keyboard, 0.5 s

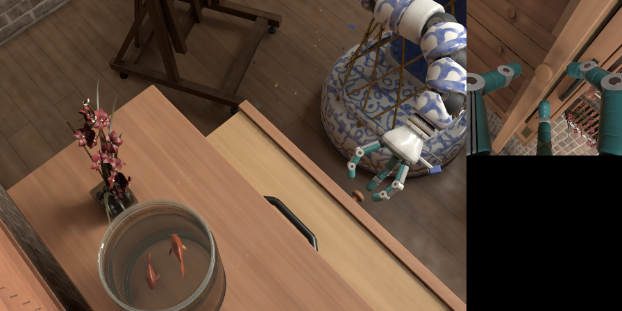R 215 1133 490, -65 50 -57, -38 -86 -33, 65, tips 0 -40 146, 35 20 146, -36 21 146. Camera 1983, -6 89 45, 100 7 0

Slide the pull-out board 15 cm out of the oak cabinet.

> d29 r23 w25 x3
